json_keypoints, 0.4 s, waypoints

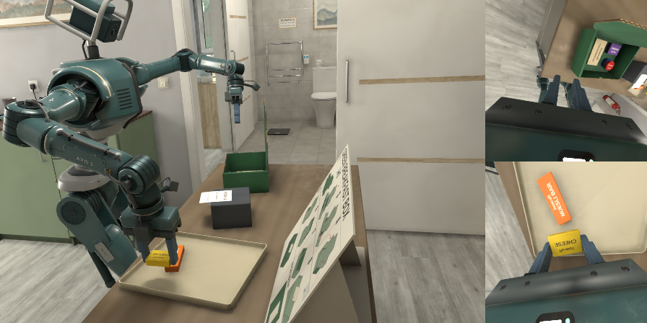R 334 -618 67, 3 18 -98, 98 -21 -1, 54. L 486 190 183, -1 -34 -94, 0 -94 34, 24. Base. Camera 556 -1370 522, -4 95 -31, 100 2 -6
{"right": {"points": [330.9, -639.5, 185.1, 298.0, -610.5, 67.4, 370.2, -626.1, 66.5]}, "left": {"points": [487.1, 231.8, 295.8, 485.8, 169.8, 190.7, 485.7, 211.1, 175.6]}, "base": [0.0, 0.0, 0.000]}

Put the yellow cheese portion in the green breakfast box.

{"right": {"points": [377.1, -491.1, 235.5, 364.6, -453.4, 117.8, 413.8, -494.6, 116.9]}, "left": {"points": [487.4, 232.0, 295.7, 486.1, 170.0, 190.7, 486.0, 211.3, 175.5]}}
